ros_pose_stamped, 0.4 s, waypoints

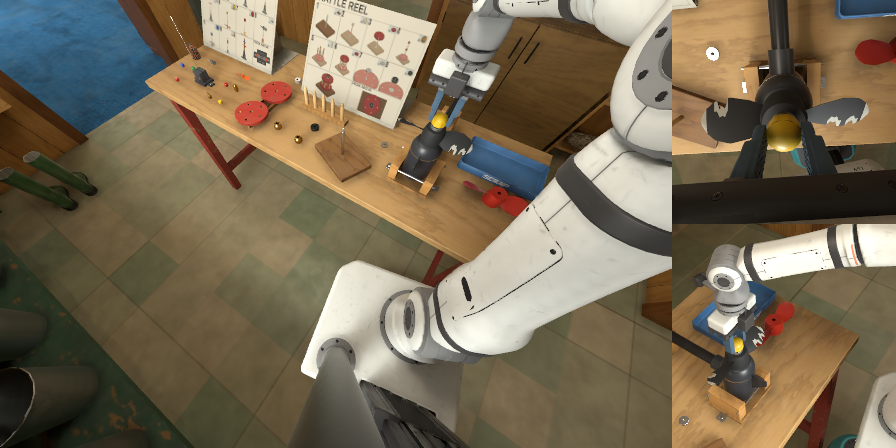R 495 104 232, -1 0 -100, -19 -98 0, 32. Camera -20 172 602, 40 16 -90, 36 -93 0
pose: {position: {x: 0.4953, y: 0.1045, z: 0.2319}, orientation: {x: 0.995, y: -0.095, z: -0.003, w: 0.001}}
gripper: {position: 0.0324}

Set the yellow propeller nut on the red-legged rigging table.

pose: {position: {x: 0.4955, y: 0.1046, z: 0.2315}, orientation: {x: 0.922, y: 0.386, z: -0.004, w: 0.001}}
gripper: {position: 0.0005}
